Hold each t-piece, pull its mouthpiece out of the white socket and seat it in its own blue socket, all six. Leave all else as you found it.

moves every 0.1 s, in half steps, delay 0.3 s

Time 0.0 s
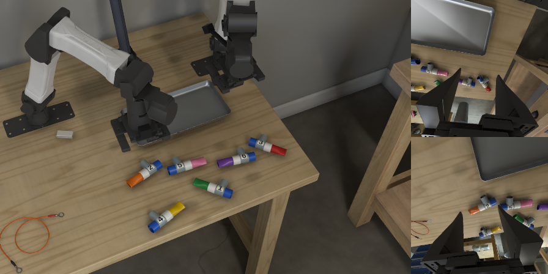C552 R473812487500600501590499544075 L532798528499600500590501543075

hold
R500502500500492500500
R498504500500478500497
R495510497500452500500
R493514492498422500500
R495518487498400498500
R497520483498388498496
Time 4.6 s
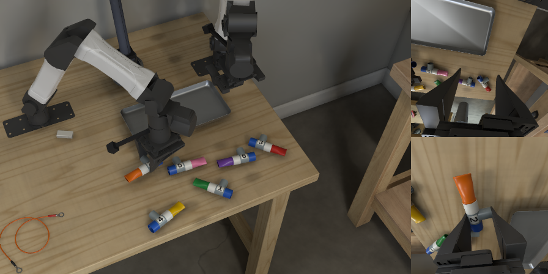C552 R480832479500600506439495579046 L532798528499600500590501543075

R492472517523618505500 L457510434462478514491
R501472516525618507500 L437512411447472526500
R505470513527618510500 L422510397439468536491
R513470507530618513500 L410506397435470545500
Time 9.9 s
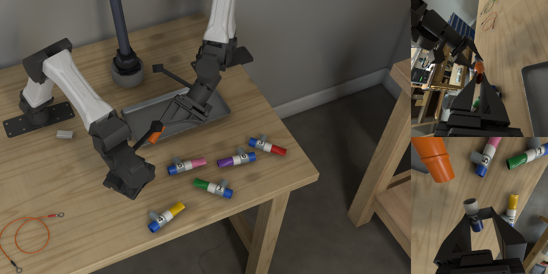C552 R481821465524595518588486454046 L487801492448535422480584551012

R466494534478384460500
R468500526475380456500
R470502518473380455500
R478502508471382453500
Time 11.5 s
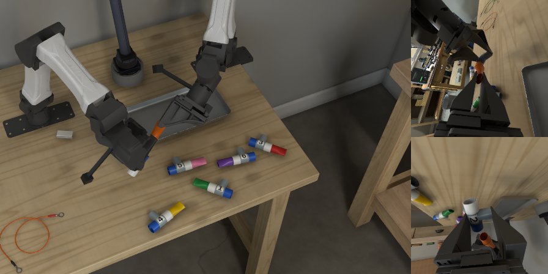C552 R476820473541579545420508559046 L486802491448535422480584551012

hold
L495500493
L494504489
L493504486
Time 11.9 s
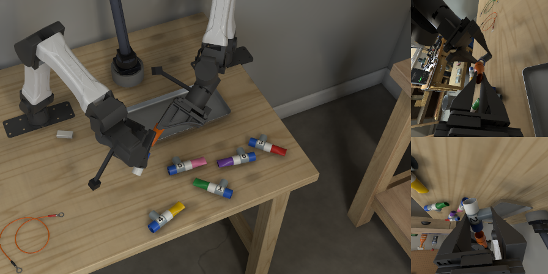C552 R477820473541579546416514552046 L486802491447535422480584551012

L491502486
L491502486
L493504486
L498510489
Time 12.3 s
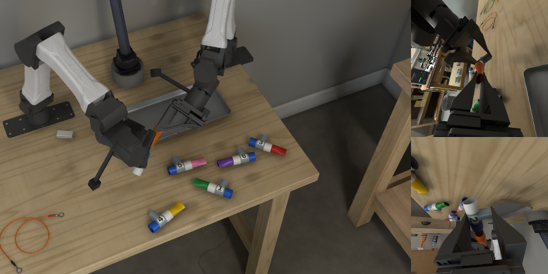C552 R477820473541579546416514552046 L485803489447535423480584551012

L503514495
L506518499
R502496500498500498500 L506522501
R502494500494500501500 L502516498
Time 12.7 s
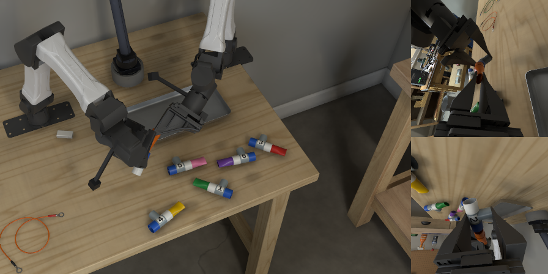C552 R477820473541579546416514552046 L484804487447535422480584551012

R500492500489502506500 L501512496
R500490500483504511500 L497506495
R500490500481504512500 L493502494
R500492502484504509500 L495502493
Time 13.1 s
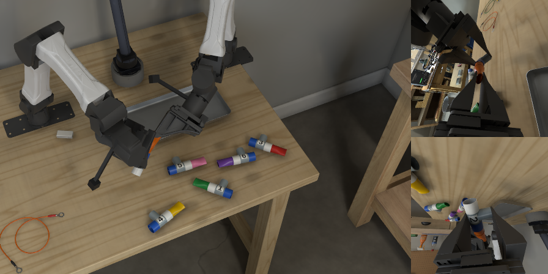C552 R477820473541580544416514552046 L484806487447532422480585549012

R503492505491502506500 L495502495
R505492507496500501500 L497500495
hold
R509494508
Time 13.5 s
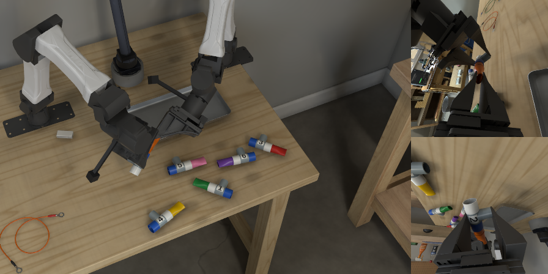C552 R476819472535588533416514552046 L483806486447533422480585550012

hold
R512494513508498493500 L500504498
R523486534515496485500 L502508490502496498500
R539474557527490477500 L504514482503492495500
R549464578537488469500 L505520478502492490500
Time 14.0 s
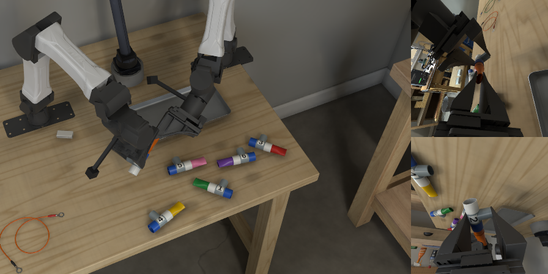C552 R475819472532590530416513552046 L483805486447533422480584550012

R554454593544486464500 L507524477498492481500
R560450603550486459500 L513524476486498462500
R565446606555486454500 L517520479473506443500
R566446604557486453500 L519516479464512429500
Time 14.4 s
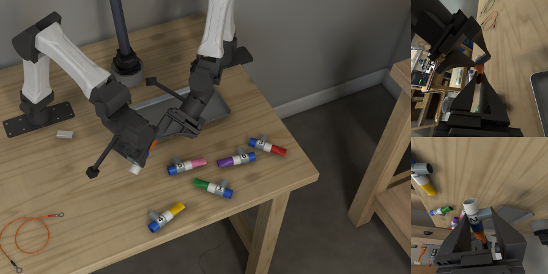C552 R476818473533589532415513552046 L482806484447534422482585549012

R566444604559486451500 L518514481459516424500
R563446606557486455500 L516512481461514426500
R561448605552486460500 L516512481466510438500
R561450607547486463500 L516514483490492478500
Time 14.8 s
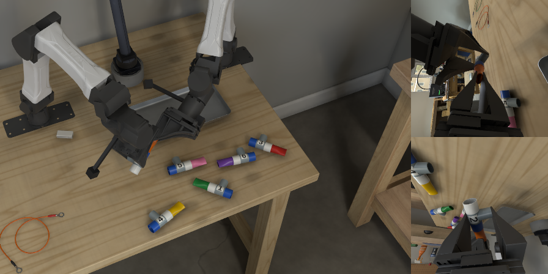C552 R477818474534588533415514551046 L482806483448535422513593533012

R558454600544488466500 L516514483513476517500
R544468573534492473500 L513510488519474527500
R530484539523496480500 L509506494513484517500
R511496504508500490500 L506502499507492508500
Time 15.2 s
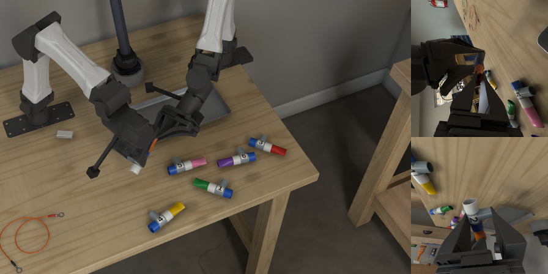C552 R476818474533589531415513551046 L481807484447536423533592520012

R496506479496502499500 L503498507503498505500
R493506474493502503500 L501498506503500503500
R496506481493502503500
R504500493498500498500 L500502502
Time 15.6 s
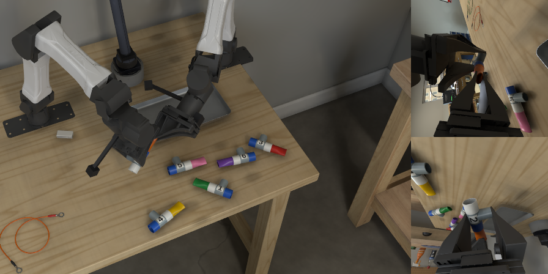C552 R475819473532590530415513552045 L481807484447535423525593526012

R510498502501498494500 L502504500504498501500
R509498504501498494500
R510498502
L502502500
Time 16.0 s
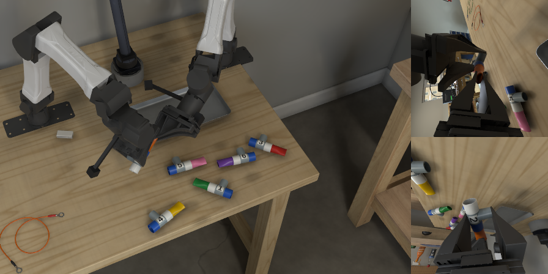C552 R476819472533589531415513552045 L482807484447535423525593526012

hold
R509494504503498495500
R522486523513496486500 L505504495502496500500
R537476549525494479500 L509506488500492498500
R545466569532492474500 L510508484498492491500
R553456587539490470500 L510508480490494481500
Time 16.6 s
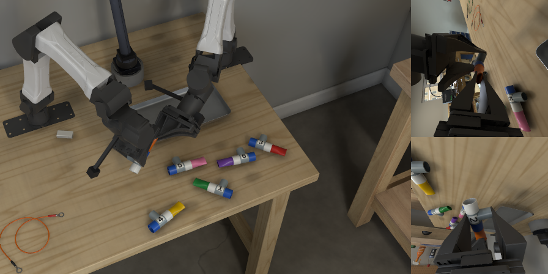C552 R476819473533589532415513551045 L482807484447535423525593526012

R559450596548492465500 L513506478476502460500
R562446603558494459500 L513504478465508443500
R566446602563490452500 L513502478462510439500
R569446601562486448500 L515502479468504450500
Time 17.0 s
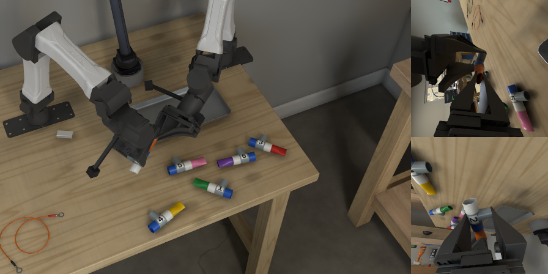C552 R476818474533589532415513551045 L482807484448535423529593523012

R569446599554482450500 L517504479491490486500
R567446600545482454500 L517506479512476521500
R564448602546486459500 L517508479527464547500
R559450598544492464500 L516508481531462554500
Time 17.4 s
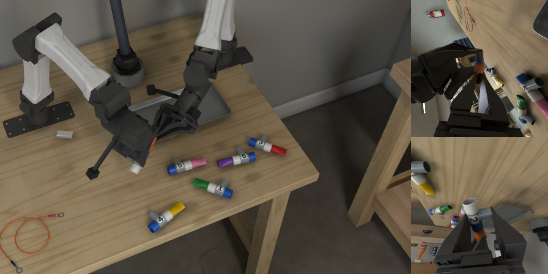C552 R477818474534587535415513551045 L482807484449536422554584504012

R544464571534494473500 L514504484525472538500
R529482537518496481500 L510502492514484519500
R511498504504500493500 L506502499507492508500
R498508479491502502500 L501502504503498505500
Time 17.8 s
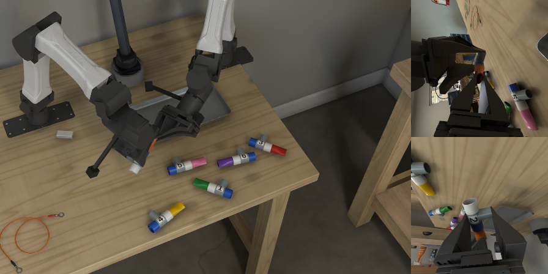C552 R476818474533589532415512552045 L481807484447536423526593525012

R495508474489502504500 L501500504
R496504479 L500500502503500503500
R506498493497500497500 L502500498503498503500
R511494504501498494500 L500500498
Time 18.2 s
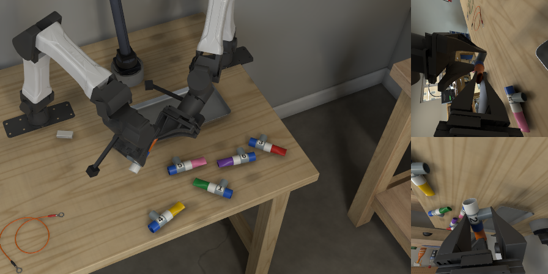C552 R475819472531590530416512553045 L482807485447535423523593527012

R511492504501498494500 L500500498502498502500
L500500498
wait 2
R525482528514496484500 L501502494502494500500
R538470551528494475500 L504504489500492498500
R550460574535492471500 L510504484496490491500
R560452593540490466500 L510504480490492481500
R565450600549492461500 L511506478475500462500
R568448604559492455500 L511504478463508443500
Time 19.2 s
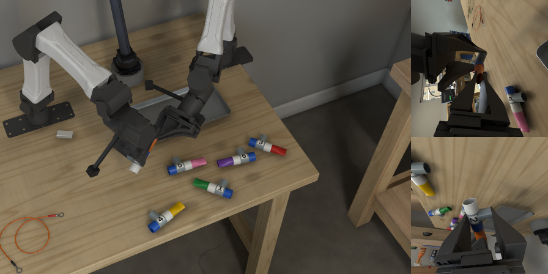C552 R476818473533589532416512552045 L482807484447535423523594526012

R570446601564488448500 L513504478462508441500
R575446598563484444500 L513504478467504452500
R576446596554480446500 L515504479491490486500
R573444597545480450500 L516504481512478519500
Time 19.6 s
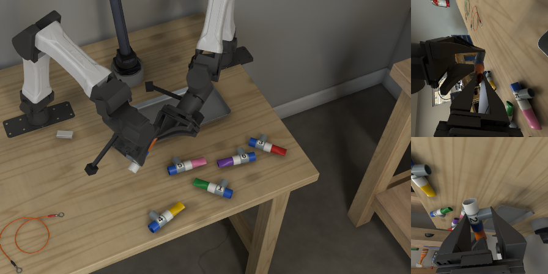C552 R476818474532589532416511554045 L481806484447535423539591514012

R570444601544484456500 L516504481526468542500
R565448598545490461500 L514506481530464549500
R549464570533494470500 L511504486523474536500
R531480537519496479500 L510502492514484519500
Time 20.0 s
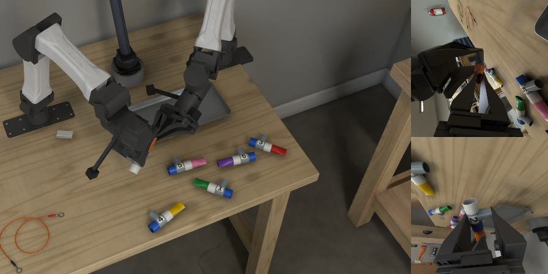C552 R476818474534588535415512551045 L482807484448536422545589511012

R512496503504500491500 L506502499507494508500
R495508474492502500500 L503500507505498505500
R494508472489502502500 L501500506503500505500
hold
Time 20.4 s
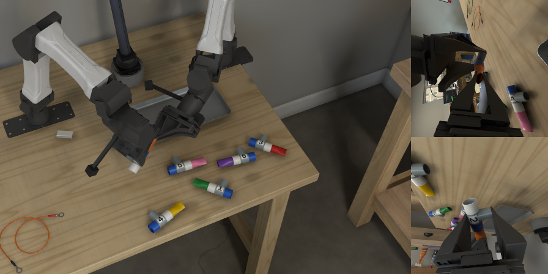C552 R476818474532589532416511553045 L482807484447536423525593526012

R504500491494500499500
R510496500499498494500 L500500502502498500500
R510496500
R509496498499498496500
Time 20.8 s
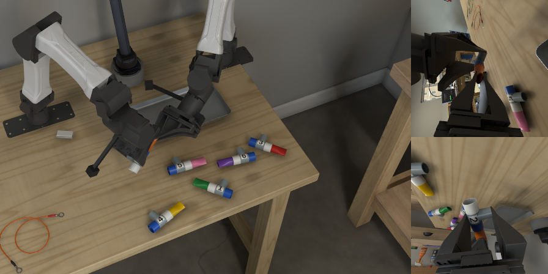C552 R475819473532589531416511554045 L482807484447535423524593526012

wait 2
R507498497 L502502500502498502522
hold
L500500500
hold
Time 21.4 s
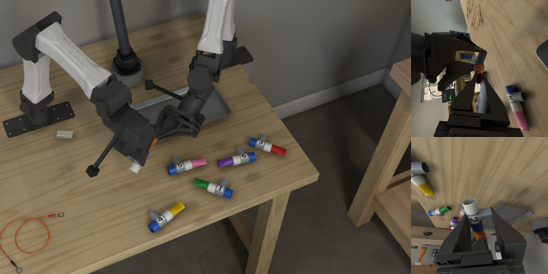C552 R476819473533589532416512553045 L482807485447536423524593527014

L502498498
L509492508
R504500499 L518486522500498500500
R502508500496504507500 L534474544499498496500
R499522504491512521500 L545464565498500491500
R491542506482524537500 L554460583497500487500
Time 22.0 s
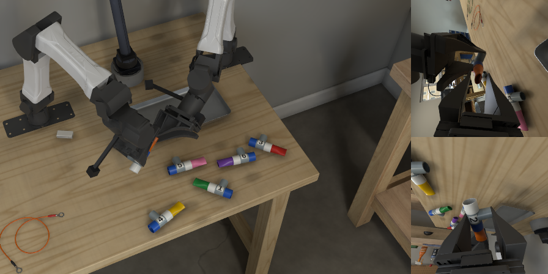C552 R476819473533589531416512553045 L482807485447536423523593527034

R486558507473532548500 L553466587497500485500
R486568507470532547500 L544476573497500487500
R492568509472526537500 L534484552498500489500
R495560505479516520500 L518492530
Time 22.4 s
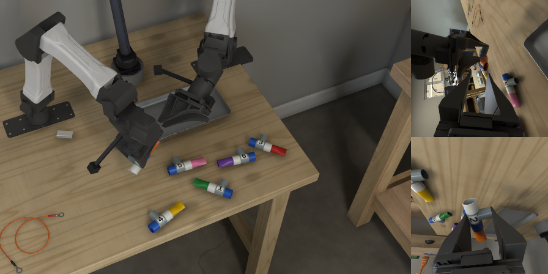C552 R475824474521595522421503561045 L491799497451537421528592526034

R498550502490508510500 L507498514
R498534500
R498522500
hold
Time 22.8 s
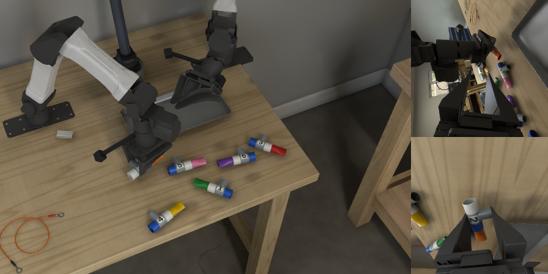C552 R473835475503600505430498571045 L497796506454538420533591525034

hold
hold
R500502498498502500519
hold
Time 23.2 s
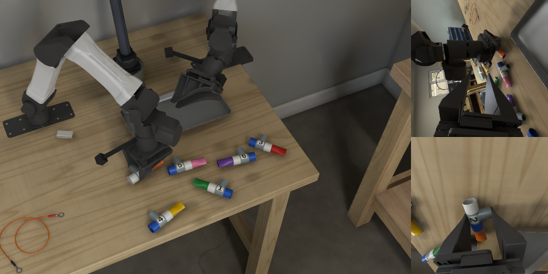C552 R473839475502600505430498572045 L497796506454538420533591525034

R498502498
hold
hold
R498488498
